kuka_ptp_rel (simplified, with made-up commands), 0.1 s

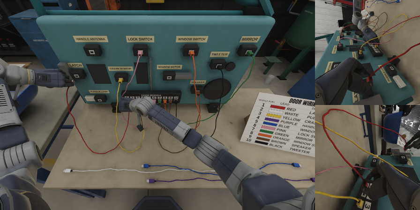R joints -10 48 -50 61 28 -40 -51, 604 167 146, 71 0 -71, -1 100 0, 5, tips 16 32 124, 16 58 125, 7 45 63, -10 43 56, -22 42 51. L joints 50 63 -19 58 73 -97 -120, 600 433 315, 71 0 -71, -1 100 0, 5, tips 15 -32 124, 16 -59 125, 7 -45 63, -10 -43 56, -22 -42 51. Torso joints 592. Base. Head 0 48. Camera 113 2 711, 67 0 -75, 0 -100 0

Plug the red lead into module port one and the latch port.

R: PTP_REL {A1 -1.44, A2 0.90, A3 0.23, A4 -2.51, A5 0.35, A6 1.26, A7 0.02}
R: GRIP(0.0)
L: PTP_REL {A1 -0.48, A2 0.64, A3 0.01, A4 -1.27, A5 -0.10, A6 0.42, A7 -0.43}
L: GRIP(0.0)
